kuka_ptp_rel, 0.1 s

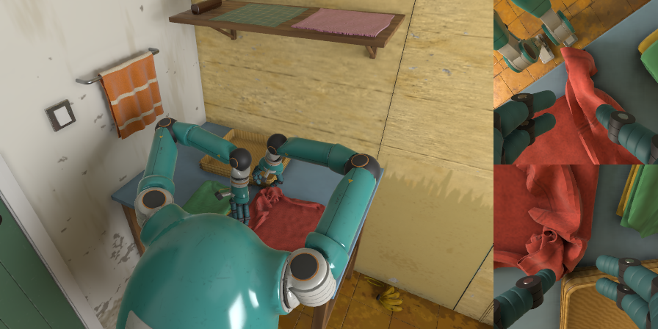R joints 135 39 -90 93 -82 62 164, 524 99 889, 20 29 -94, -19 95 25, 36, tips 0 -27 146, 12 26 147, -12 26 147. L joints 123 64 -75 135 -67 84 150, 310 99 877, -18 0 -98, 60 79 -11, 36, tips 0 27 146, 12 -26 147, -12 -26 147. Torso joints 349. Base. Camera -355 -358 1718, 68 42 -60, 50 -87 -4

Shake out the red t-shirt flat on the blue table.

R: PTP_REL {A1 0.55, A2 0.44, A3 0.38, A4 -0.12, A5 0.82, A6 1.33, A7 -2.56}
R: GRIP(36.3)
L: PTP_REL {A1 0.51, A2 -0.19, A3 0.72, A4 -0.49, A5 0.81, A6 0.61, A7 -1.49}
L: GRIP(35.9)
